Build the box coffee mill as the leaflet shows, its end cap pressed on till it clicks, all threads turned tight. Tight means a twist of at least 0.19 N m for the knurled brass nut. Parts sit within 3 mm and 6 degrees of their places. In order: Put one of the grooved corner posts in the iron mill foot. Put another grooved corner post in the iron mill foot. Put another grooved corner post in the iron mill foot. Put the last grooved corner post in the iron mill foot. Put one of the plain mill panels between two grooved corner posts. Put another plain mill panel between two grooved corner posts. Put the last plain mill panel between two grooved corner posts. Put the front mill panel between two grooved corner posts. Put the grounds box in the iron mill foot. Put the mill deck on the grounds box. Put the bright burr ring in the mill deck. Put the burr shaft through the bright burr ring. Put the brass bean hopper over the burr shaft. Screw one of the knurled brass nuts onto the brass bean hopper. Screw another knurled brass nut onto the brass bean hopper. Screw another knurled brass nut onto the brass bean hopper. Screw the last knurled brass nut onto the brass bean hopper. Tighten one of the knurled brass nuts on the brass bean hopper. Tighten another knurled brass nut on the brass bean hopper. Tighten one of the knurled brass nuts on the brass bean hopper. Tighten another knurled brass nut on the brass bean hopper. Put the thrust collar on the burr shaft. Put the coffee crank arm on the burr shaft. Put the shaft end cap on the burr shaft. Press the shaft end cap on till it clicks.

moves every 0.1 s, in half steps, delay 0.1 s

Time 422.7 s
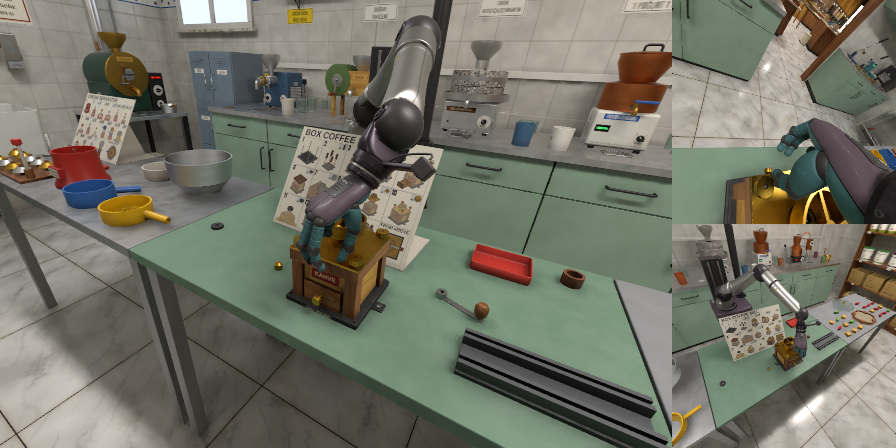C527 R503571361500600500411500454029t514527623i523571625m507571625r490541566l479539559e547483456

R530498512
R530500499t501496501
R528498490t502496501
R519498487t504496501
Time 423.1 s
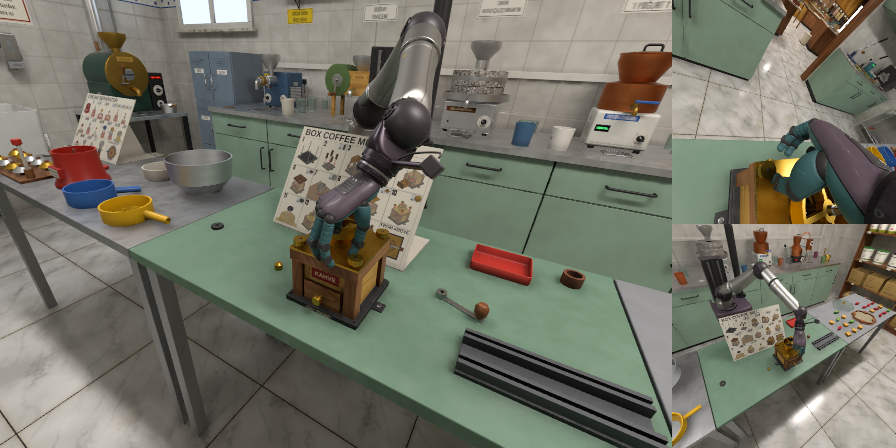C527 R508571362500600500411500454033t511523624i523571625m507571625r490541566l479539559e549482456

R511498493
Rt506501500
Rt504503500
Rt504504500
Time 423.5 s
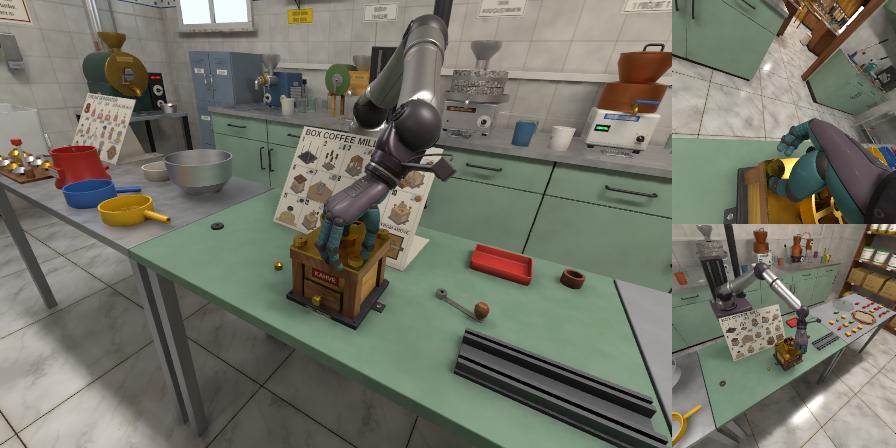C527 R510571361500600500411500454038t515518625i523571625m507571625r490541566l479539559e550483456

R501498503t502503499
R508496507t501510498i500497499m499497499
R518496510500496500500t501520495i499492498m499492498r500500497l500500497
R518494510500472500500t502530492i499487497m499488496l501500497
R511496506500444500500t503528491i499488497m500489496
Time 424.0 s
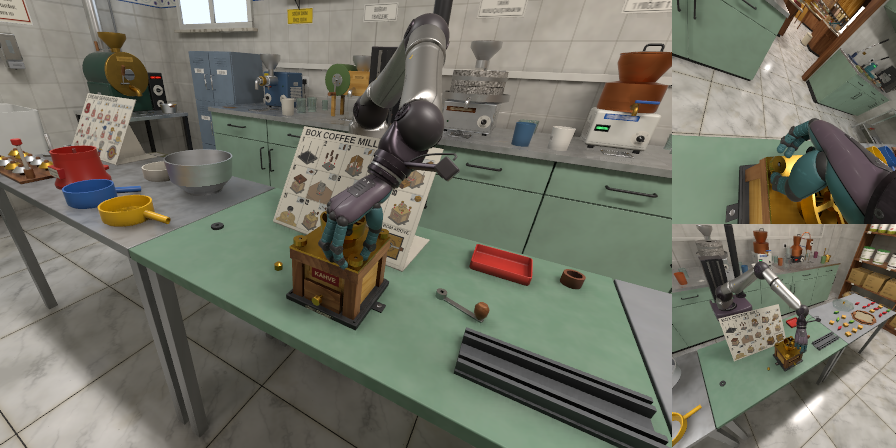C527 R513571362500600500413500450019t514530622i523565624m506564623r490541563l478539557e551481457

R499496504500422500500t503519494m500493498r500500497l501501498
R497496501498420499500t500491502i501504501m501507503r500500502l500500502
R499496502498442499500t500490502i501505502m501509504l500500502
Rt500489502i501506502m501510504l500500502
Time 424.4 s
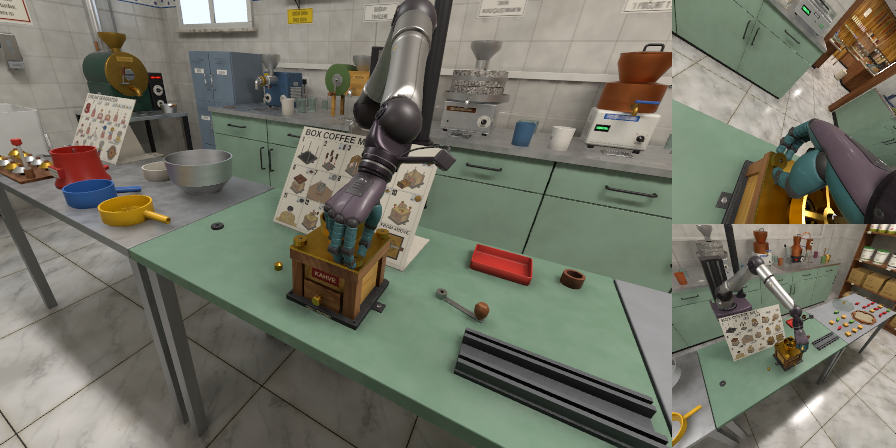C527 R512570362500600500442500418025t515527624i524568625m506567625r490541564l479539558e540473461

R501498503500490500500t500495501i500502501m500504501r500500502l500500502
Rt500501500m500499499
hold
Rt500507500i500493500m500494500
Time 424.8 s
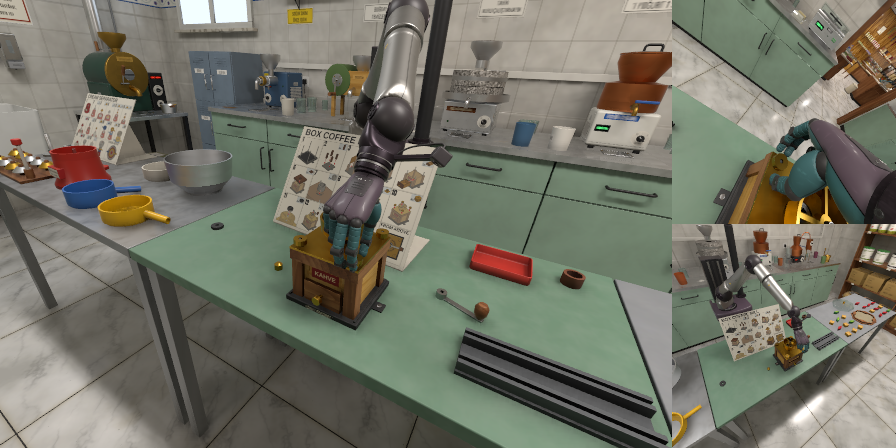C527 R513570362500600500446500416031t515524625i524570626m507570625r490541566l478539560e539473462

hold
Rt500505500i500493499m500495500
Rt500505499i500497499m500494499
Rt500505499m500494499
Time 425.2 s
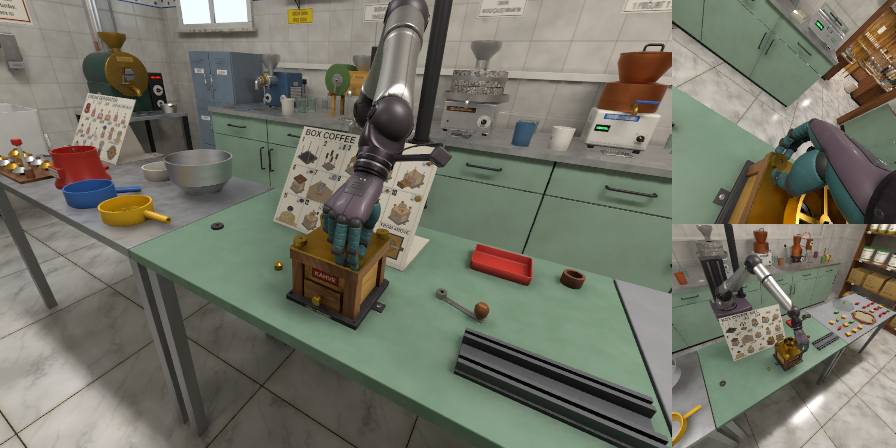C527 R512571362500600500446500416020t515530624i524565626m507564625r490541566l478539560e539473462

Rt500500499m500499500
Rt500508498i499494498m499497498r500500499l501500499
Rt501515496i498490498m499493497r500500497l501500497
Rt501516496
Ri498490497r500500497
Rm500492497r500500497l501500498
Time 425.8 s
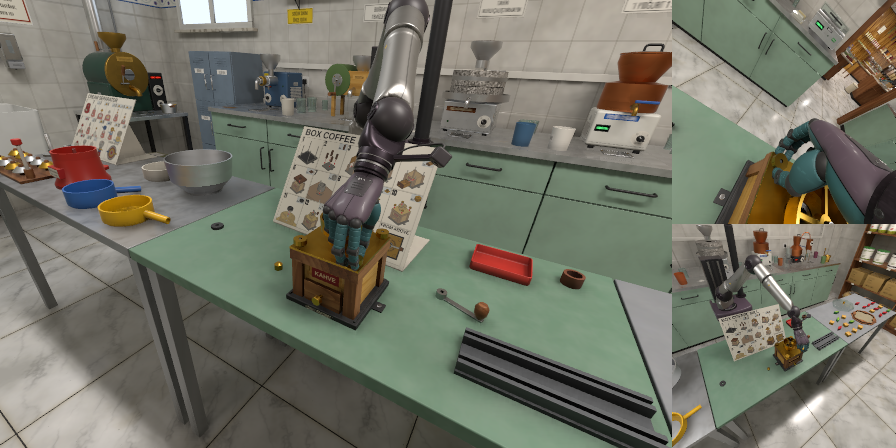C527 R513571362500600500446500416017t515531624i524564626m506563625r490540562l479539556e539473462

Rl501500498
R499498504500504500500t502515495r500500497l500500498
R499498504500524500500r500501497l500500498
R499498504500546500500t502516495i498489497l500500498e549526486
R499498504500564500500t502517494m499492496r500501497l500501498
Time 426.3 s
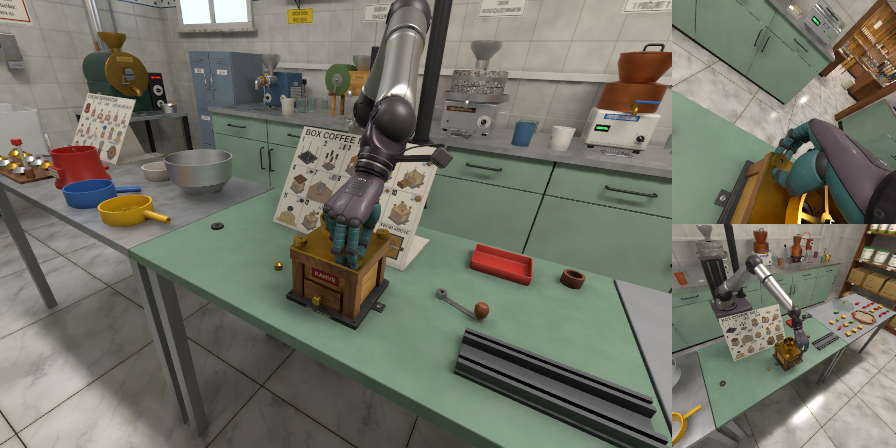C527 R513571362500600500436500423017t515531624i524564626m506563625r490541559l479540554e543474461

R499498504499570502500t502518494i498488496m499491496l500501498
R499498504499570502500r500501498
R499498504499570502500m500492497l500501499
R499498504500570500500t503514496i498490497m500495498r500501499l500501499
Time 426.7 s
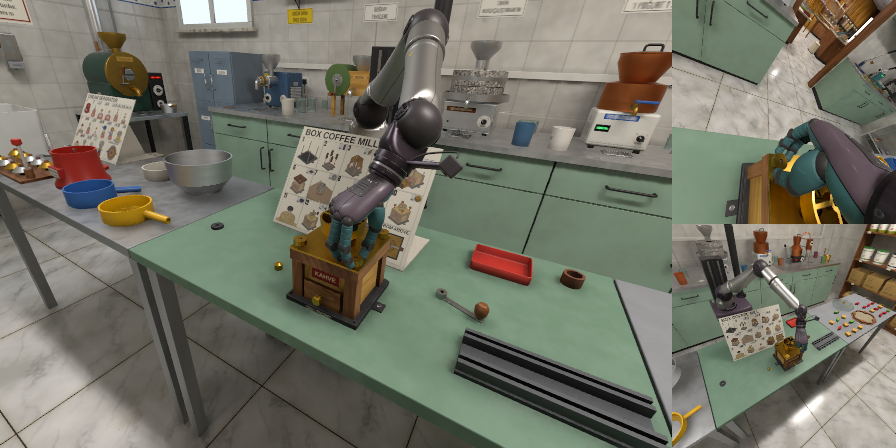C527 R513571362500600500410500456016t513532624i524563626m506561624r490542557l478541552e552482457

R499498504500566500500t505514496r500501499
R499498504500546500500t507517495i498489497m500494498
R499498504500524500500t507519493i498488496
Rt508522493i497487496m500492497
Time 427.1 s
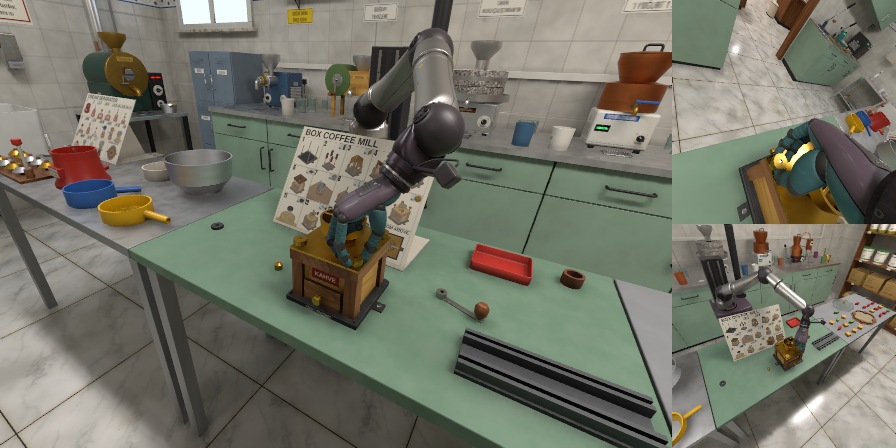C527 R513571362500600500401500484015t511531624i525562625m506561624r490543556l478541551e553490453

Rt509522493
hold
R499498504500496500500t508516495i498491497m500494498
R497498503500470500500t503506499i500497499m500498499
R497496503500440500500t500499500i500501500m500501500
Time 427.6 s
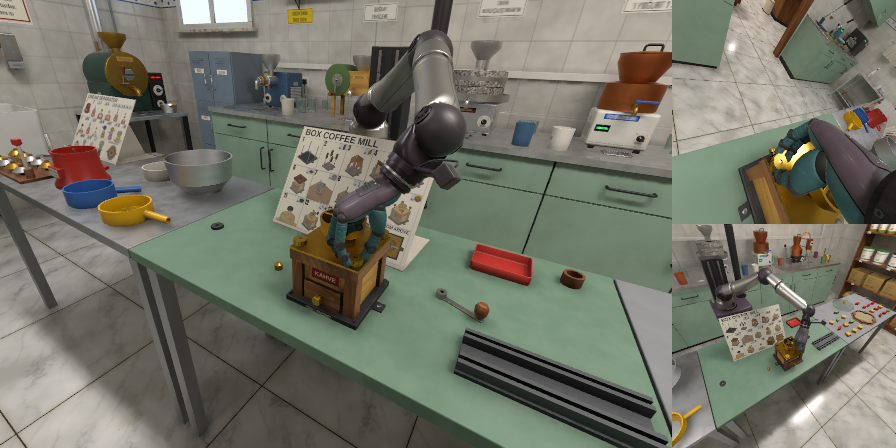C527 R513571362500600500401500484015t511531624i524562626m506561625r490543556l478541551e553489453

R499496504498416499500t500497500i500503500m500503500
R499498502498408499500t499496499i500505500m500506500
R501498503498404499500
R501496503500410500500m500503500r500500501
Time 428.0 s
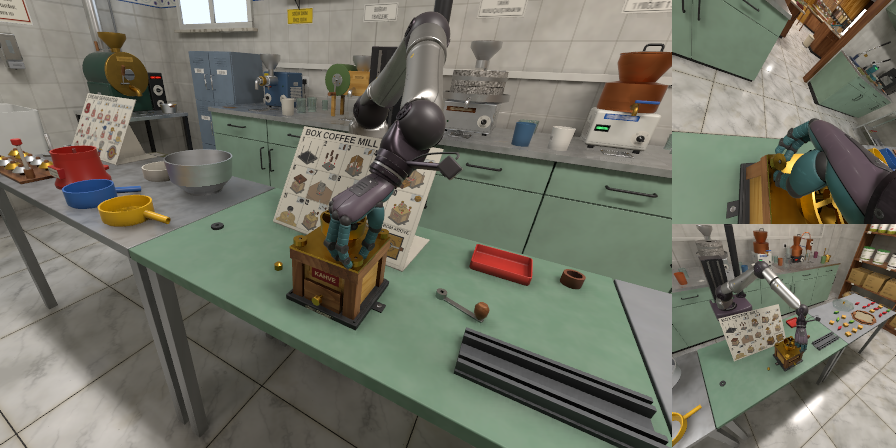C527 R512571362500600500420500440023t511527624i525566626m506565624r490543556l478541551e547477459

R503494503498436499500t502499501r500497503l501498503
Rt503500501i499500500m500501501r500498506l501498505
Rt503500501r500498505l500499504
R501498503500498500500t502500500l500500502
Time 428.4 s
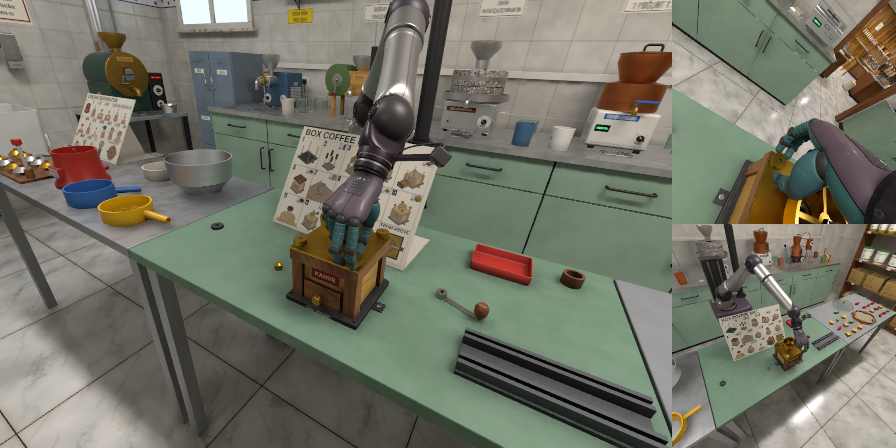C527 R513570362500600500446500416027t513526624i524568626m506567625r490540560l479539554e539472462

Rm500501500r500500502l500500502
R497498501t501500500r500500502
hold
Rt501505500i500494500m500495500r500500503l501500503
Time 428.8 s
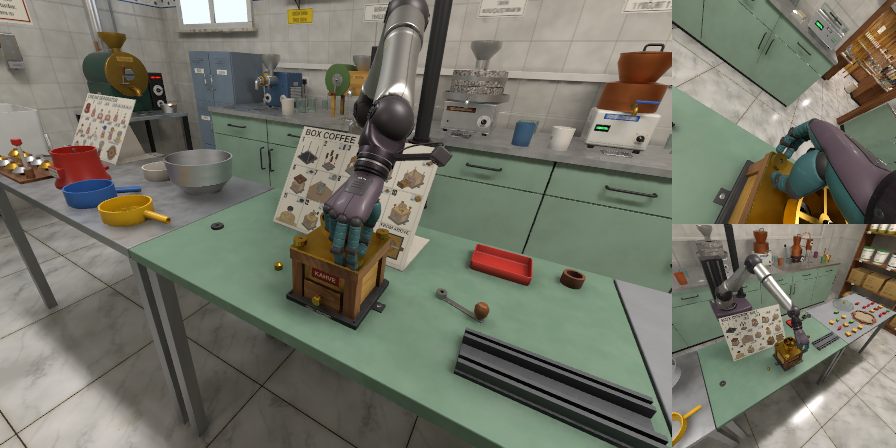C527 R513570362500600500446500416027t514526624i524568626m506568625r490540563l478539557e539472462

hold
R499500504t500505500i500494500
Rt500502500i500499499m500495500
Rt501510497i499492498m500495498r500500499l500500499
Rt502521492i498487495m500490495r500500497l500500497
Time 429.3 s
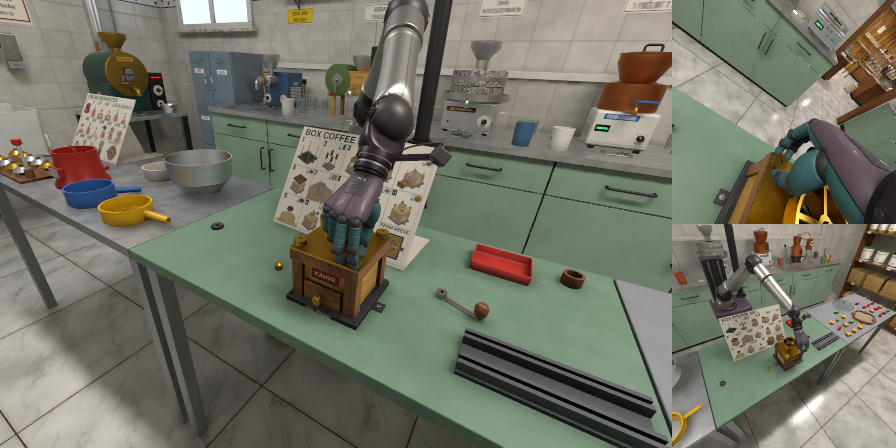C527 R512570362500600500446500416019t515530624i524565626m506563626r490540566l479539559e539472462

Rt503530487i497482494m499487493
Rt502521492i497486495m500491495r500500497
Rt503519494i497487496m500492497r500500497l501500498
Rl501501498
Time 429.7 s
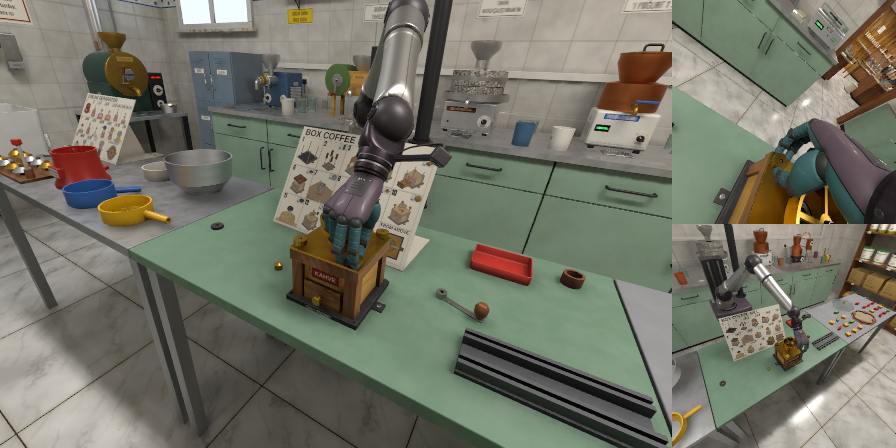C527 R513571362500600500446500416016t514532624i524564626m506562624r490540562l479539556e539472462

R499498502500504500500m500492497r500500497l501501498
R501498503500524500500r500500497l500500498
R501500503500546500500
R501500503500562500500r499501497l500500498
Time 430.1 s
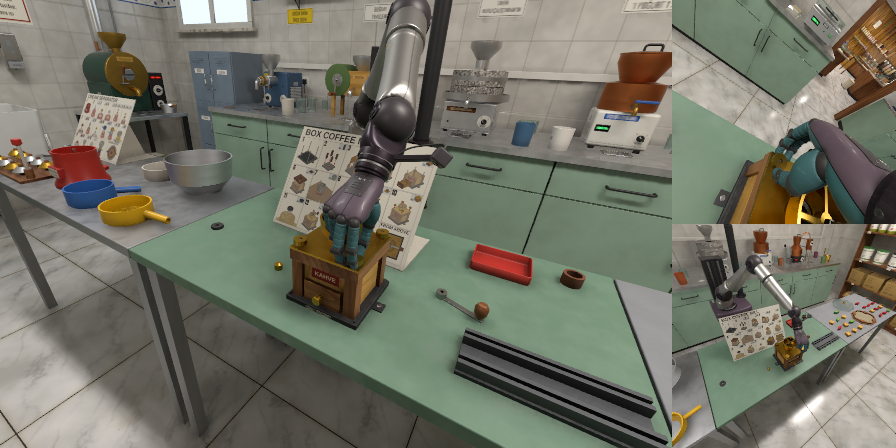C527 R513571362500600500436500423016t514532624i524564626m506562625r491540559l479540554e543474461

R499498504500568500500t505522492i498485495m499491496l500501498
R499498504500570500500t507525490i497485495m499489495
R499498504499572502500t508528488i497483494m499487494r500501499l500501499
R499498504499572502500m500488495r500502499l500501499
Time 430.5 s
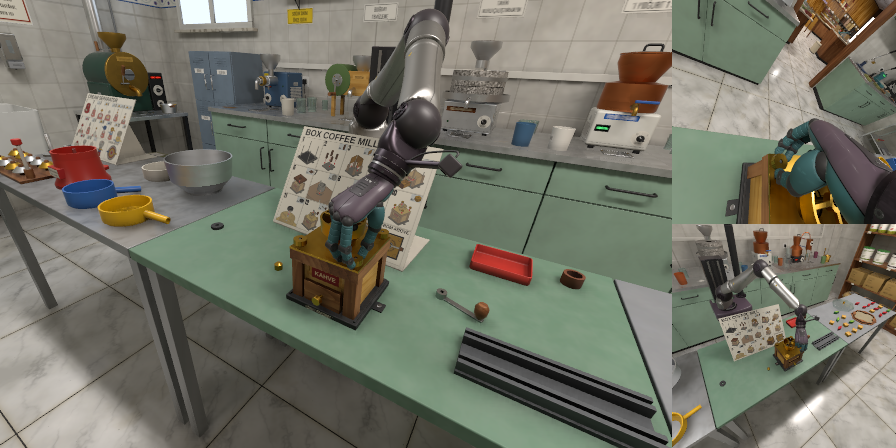C527 R513571362500600500411500455015t510533623i525563626m506562624r490541557l478541552e552483457

R499498504499566502500t510527489
R499498504500536500500t512527489
R497498503500504500500
R497498503500488500500t515527489
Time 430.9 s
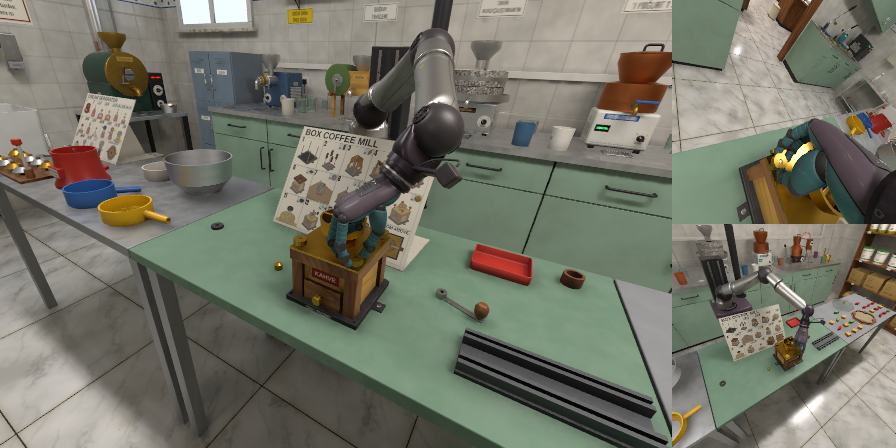C527 R513571362499600500402499480013t509533623i526562625m506561624r490543556l478542551e554489454

R499498504500490500500
Rt515527488i495483493
hold
hold
R497498501500460500500t508515496i498491497m500495498
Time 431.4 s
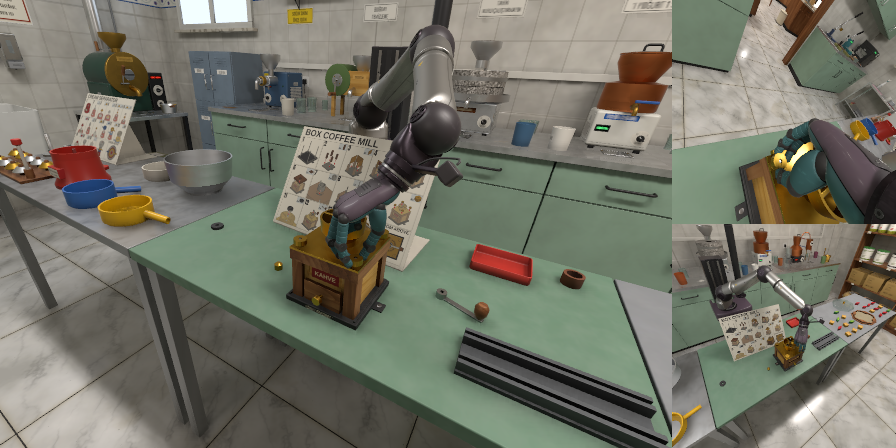C527 R513571362499600500403499475014t511532623i525563626m506560624r490543556l478542551e554488454

R497496501500418500500t499501500i501500500m500499500
R497496501501386498500t498499500i501502500m500502500
R501498503500384500500t498497499i500504500m500505500
R501496503498418499500t500495499i499505499m500507500r500499502l500499501
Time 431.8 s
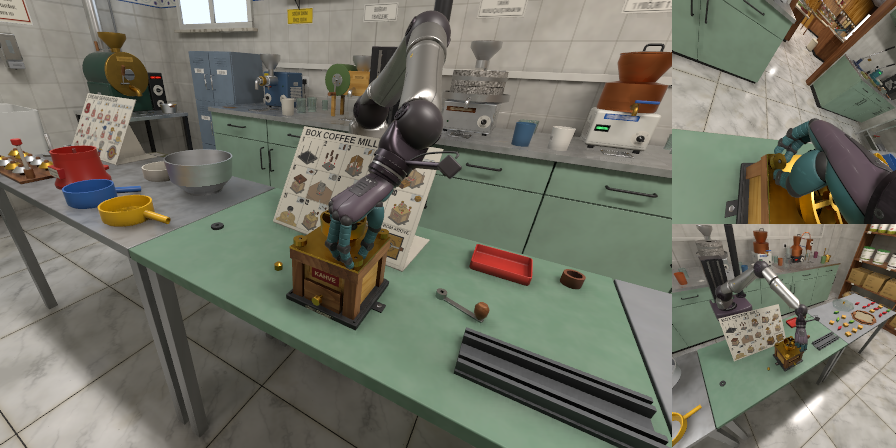C527 R512571362500600501425501434018t511530624i526564626m506561624r490543556l478542551e545476460

R503496503497458501500t502495500m500507501r500497503l500499503
R504496501498486499500t503497501i499502500m500504501r500498506l500499503
Rt503499501i499500501m500501501r500499504l501498506
Rt502501501r500500503
